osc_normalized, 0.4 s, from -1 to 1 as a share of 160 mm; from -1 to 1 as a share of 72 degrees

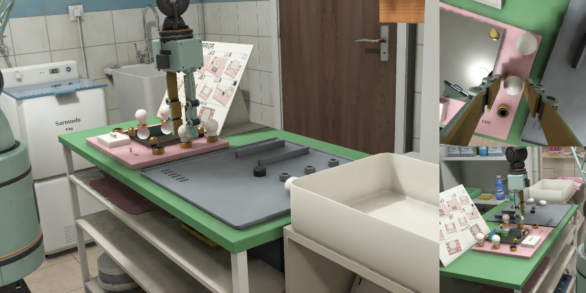R 512 -266 77, 0 -1 -100, 15 -99 1, 52. Base. Camera -170 -1557 430, 50 82 -27, 84 -54 -7

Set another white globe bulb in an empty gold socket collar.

[0.007, -0.064, 0.252, 0.008, -0.004, -0.011, 0.47, 0.000, 0.000, 0.000]
